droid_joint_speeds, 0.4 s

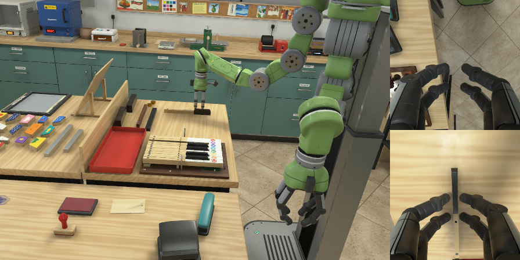R joints 23 8 28 72 128 138 15, 498 -373 53, 0 0 -100, 0 100 0, 14, tips 19 -15 146, 18 15 146, -18 15 146, -18 -15 146. L joints 65 -11 77 49 65 -154 -5, 264 584 172, 0 0 -100, -100 10 0, 18, tips 19 17 147, 18 -17 146, -18 -17 146, -18 17 146. Torso joints 761. Base. Camera 519 1176 677, 0 -90 -45, -100 -2 6

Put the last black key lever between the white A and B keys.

[0.00, 0.04, -0.13, -0.02, 0.13, -0.19, 0.13, 0.89, 0.000, 0.000, 0.000, 0.000, 0.000, 0.000, 0.000, 0.000, 0.000, 0.000, 0.000, 0.000, 0.00, 0.00, 0.00, 0.00, 0.00, 0.00, 0.00, 0.85, 0.000, 0.000, 0.000, 0.000, 0.000, 0.000, 0.000, 0.000, 0.000, 0.000, 0.000, 0.000, 0.000, 0.000, 0.000, 0.000]
